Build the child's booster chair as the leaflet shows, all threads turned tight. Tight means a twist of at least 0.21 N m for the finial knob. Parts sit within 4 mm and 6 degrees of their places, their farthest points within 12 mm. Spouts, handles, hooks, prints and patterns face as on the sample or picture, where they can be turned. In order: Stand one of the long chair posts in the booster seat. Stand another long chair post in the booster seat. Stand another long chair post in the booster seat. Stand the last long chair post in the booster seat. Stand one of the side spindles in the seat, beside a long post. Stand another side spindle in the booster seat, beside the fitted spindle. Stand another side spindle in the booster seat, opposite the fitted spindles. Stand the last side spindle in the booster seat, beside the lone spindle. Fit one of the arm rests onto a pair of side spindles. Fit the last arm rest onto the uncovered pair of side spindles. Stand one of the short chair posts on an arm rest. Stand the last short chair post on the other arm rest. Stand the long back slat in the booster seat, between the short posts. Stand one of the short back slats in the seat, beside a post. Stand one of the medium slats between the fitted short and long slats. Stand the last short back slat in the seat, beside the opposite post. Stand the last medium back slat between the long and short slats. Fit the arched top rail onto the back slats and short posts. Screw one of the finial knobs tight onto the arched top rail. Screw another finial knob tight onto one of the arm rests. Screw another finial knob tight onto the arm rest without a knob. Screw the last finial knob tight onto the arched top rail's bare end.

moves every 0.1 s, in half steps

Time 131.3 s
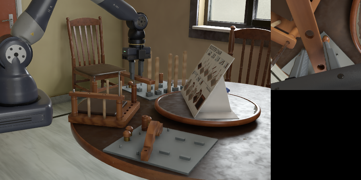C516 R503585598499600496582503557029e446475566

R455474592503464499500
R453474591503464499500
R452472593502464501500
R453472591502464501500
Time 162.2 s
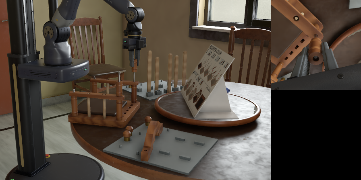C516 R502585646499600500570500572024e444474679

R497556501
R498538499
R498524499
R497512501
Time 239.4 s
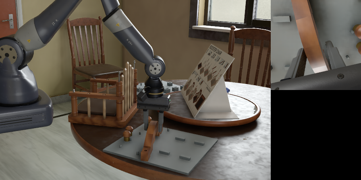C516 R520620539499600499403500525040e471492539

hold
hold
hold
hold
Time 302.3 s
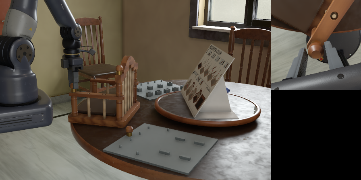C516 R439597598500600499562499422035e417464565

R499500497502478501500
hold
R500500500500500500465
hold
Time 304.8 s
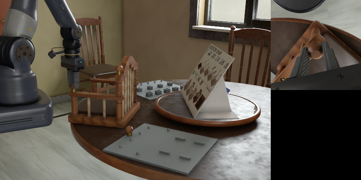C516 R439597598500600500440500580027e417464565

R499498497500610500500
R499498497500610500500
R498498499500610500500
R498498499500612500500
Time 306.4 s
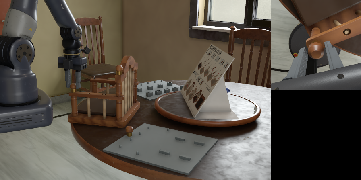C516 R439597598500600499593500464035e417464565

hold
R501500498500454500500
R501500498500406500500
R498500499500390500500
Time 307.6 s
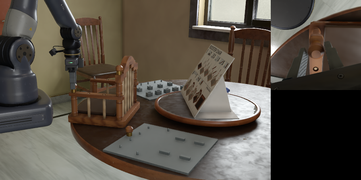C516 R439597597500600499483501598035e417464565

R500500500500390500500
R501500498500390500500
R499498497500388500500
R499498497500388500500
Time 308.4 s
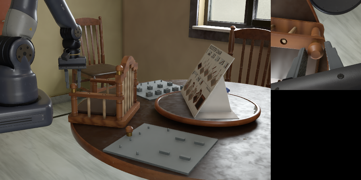C516 R439597598500600499404500473035e417464565

R501500498500388500500
R501500498500388500500
R501500498500388500500
R499498497500390500500
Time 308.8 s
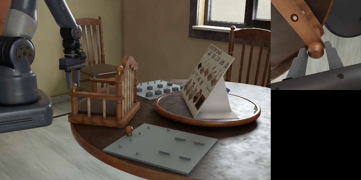C516 R439597598500600499456499410035e417464565

R499498497500390500500
R500500500500390500500
R500500500500388500500
R501500498500388500500
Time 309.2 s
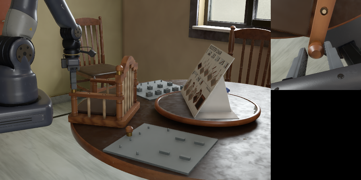C516 R439597598500600499537499407035e417464565

R501498498500398500500
R501498498500436500500
R499500497500478500500
R499500497
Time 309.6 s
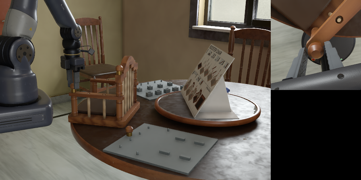C516 R439597597500600499569499428035e417464565

R500500500500500500465
hold
hold
hold
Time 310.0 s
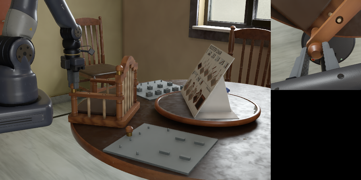C516 R439597598500600499569499428027e417464565

hold
hold
R499498497502544501500
R499498497502590501500
R499498497500608500500
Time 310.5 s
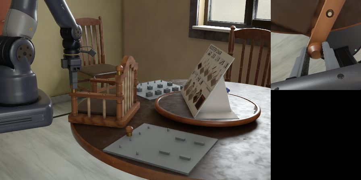C516 R439597598500600499533499406027e417464565

R498498499500608500500
R498498499500606500500
R498498499500610500500
R498498499500608500500
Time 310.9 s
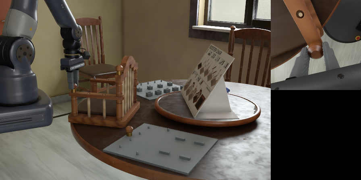C516 R439597597500600499454499411027e417464565

R498498499500608500500
R498498499500608500500
R498498499500608500500
R499498497500610500500
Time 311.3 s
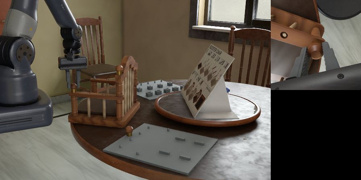C516 R439597597499600499404499472027e417464565

R501498498500610500500
R500498500500608500500
R498498499498608499500
R498498499498606499500
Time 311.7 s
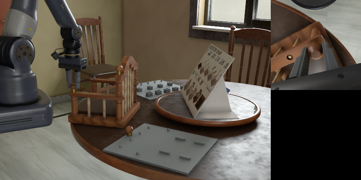C516 R439597597499600499414500551027e417464565

R501498498500608500500
R501498498500608500500
R501498498498610499500
R499498497498608499500
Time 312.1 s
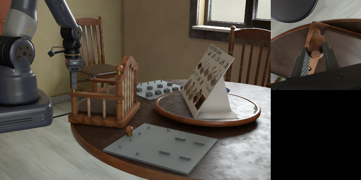C516 R439597598499600499478500598027e418464565

R499498497498606499500
R499498497498608499500
R499498497498608499500
R499498497498608499500
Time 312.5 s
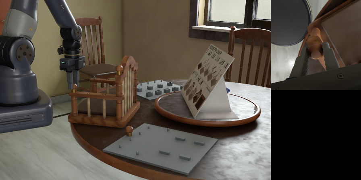C516 R439597598500600500555500583027e417464565

R499498497498608499500
R499498497500608500500
R499498497500606500500
R499498497500608500500
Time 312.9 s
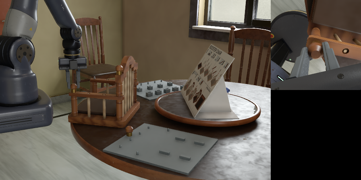C516 R439597597500600499598500519027e417464565

R499500497500602500500
R498500499500566500500
R500500500500528500500
hold
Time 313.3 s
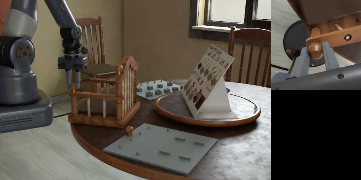C516 R439597598500600499598500480027e417464565

R499498497
hold
R499498497500502500510
R499498497500502500509
hold
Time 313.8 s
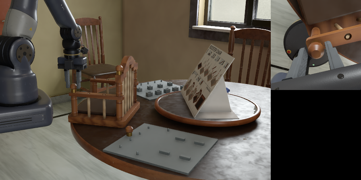C516 R439597597500600499598500479036e417464565

hold
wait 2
R500484500
R501464498
R502442497
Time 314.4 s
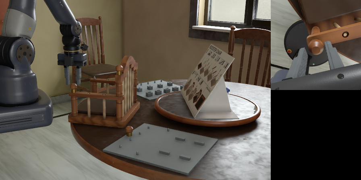C516 R439592597500600499598500479036e415462562

R503424495500498500509
R513414490500490500500
R526414481499484502500
R541432471499476502500
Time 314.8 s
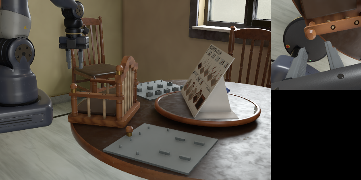C516 R443574595500600499599500488038e406459547

R554458462500468500500
R561484458500462500500
R563500459500462500500
R561508458500464500500
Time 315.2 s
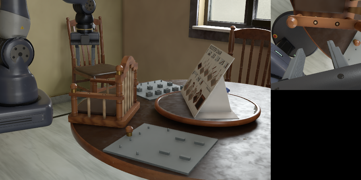C516 R456571586499600500599501515045e405459544

R561510458499462497500
R561510458499462497500
R561508458500462500500
R562508456500462500500
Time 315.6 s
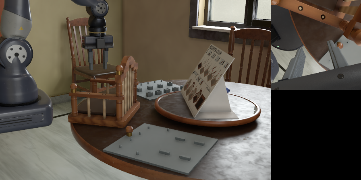C516 R469573577499600500591501542045e412459546

R561508458498462499500
R561508458498462499500
R558510458500464500500
R559510457500462500500
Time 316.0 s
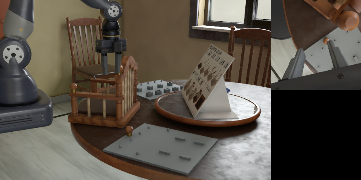C516 R482575568499600500575501566045e421461547

R559514457498462499500
R561528458499462497500
R556548462501466498500
R545572469500472500500
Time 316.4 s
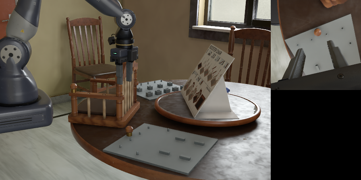C516 R495583559499600500555500583045e434465547

R534592476498480499500
R517602487498488499500
R505604496
R498596499
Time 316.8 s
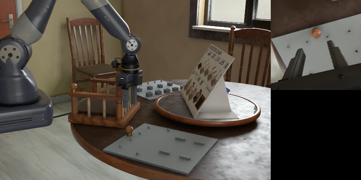C516 R498606557499600499548501587045e452475549

R498582499
R498558499
R498536499
R498516499
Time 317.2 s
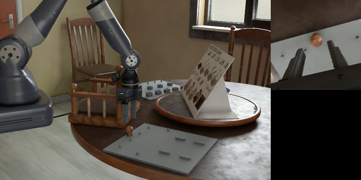C516 R498617557499600499549501587045e461483550

hold
hold
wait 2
R500512500
R500526500
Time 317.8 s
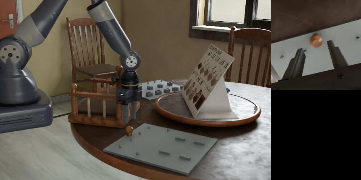C516 R498618557499600499549501587045e462484550

R500536500
R500540500
R500536500
R498526499
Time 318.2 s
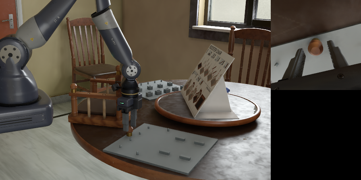C516 R498627557499600499549501587045e468490552

R498512499
hold
hold
R498498499500500500460
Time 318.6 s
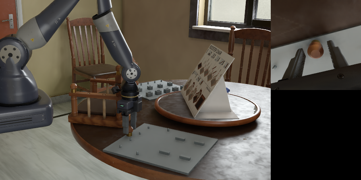C516 R498628557499600500549501587045e469491552

R498498499500500500460
R498500499500500500460
R498500499500500500467
hold
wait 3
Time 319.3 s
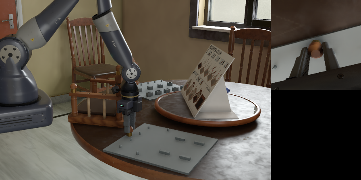C516 R498628557499600500549501587027e469491552

R498482499
R498462499
R500438500
R500420500
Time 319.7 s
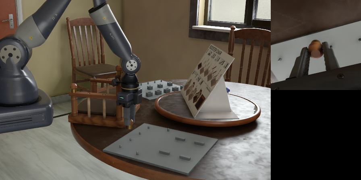C516 R498619557499600499549501587027e464485551

R500404500
R498394499
R498390499
R498388499
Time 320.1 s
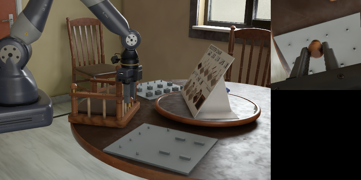C516 R498596557499600499549501587027e448473548

R500388500
R500390500
R496390507500496500500
R491396518500490500500
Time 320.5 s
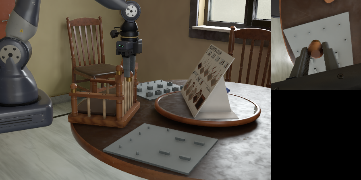C516 R498572558500600499547501588027e432464545

R482410541500482500500
R472430560500474500500
R467458573502466501500
R463482579502464501500
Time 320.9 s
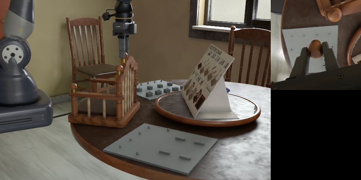C516 R492559572500600499527501596027e422461547

R462498585500462500500
R459504585500462500500
R460506584502462501500
R461506582502462501500
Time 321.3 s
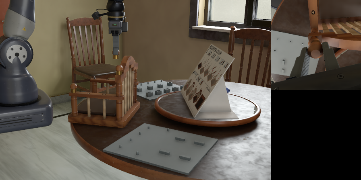C516 R483559590500600499498501600027e420461551

R463506583502462501500
R462504585502462501500
R461504582502462501500
R460506584500462500500
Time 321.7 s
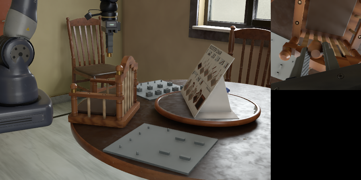C516 R475561609500600499470501595027e420463557

R462504585500462500500
R463504583502462501500
R462504580502462501500
R462504580502464501500
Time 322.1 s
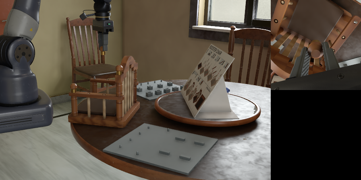C516 R467562628500600499444501583027e421465566

R461506582502462501500
R461508582500462500500
R461516582500462500500
R462528580502464501500
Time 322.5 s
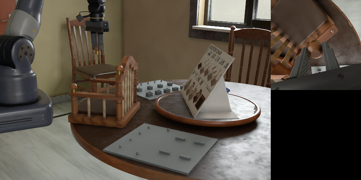C516 R458565646500600498422501563027e422470578

R468554567503468499500
R475576553503474499500
R484586534502484501500
R492582516502492501500
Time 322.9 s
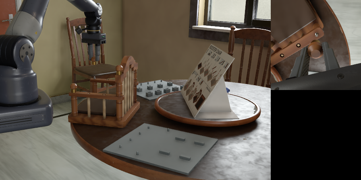C516 R454582657500600499413500549027e424478590

R498560503
R499536497
R499516497
hold
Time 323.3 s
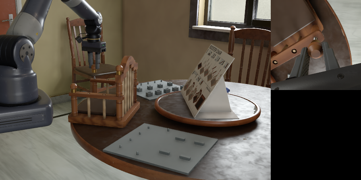C516 R454589657500600500413500549027e425481594

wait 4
R499496497
hold
hold
hold
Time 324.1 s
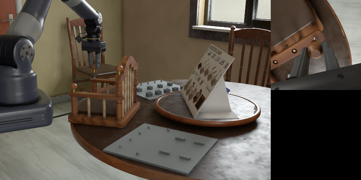C516 R454589657500600500413500549027e425481594

R500510496
R500520496
R499522497
R499516497
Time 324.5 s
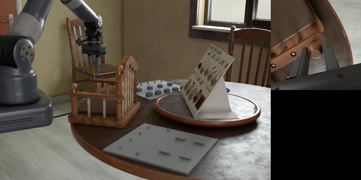C516 R454593657500600499413500549027e426483596

R499514497
R499512497
R499512497
R499510497
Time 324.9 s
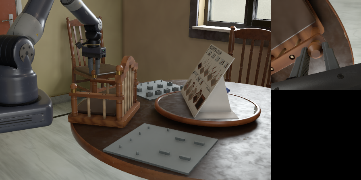C516 R454596657500600500413500549027e427484597

hold
R499500497
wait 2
R499500497498544499500
R499500497500590500500
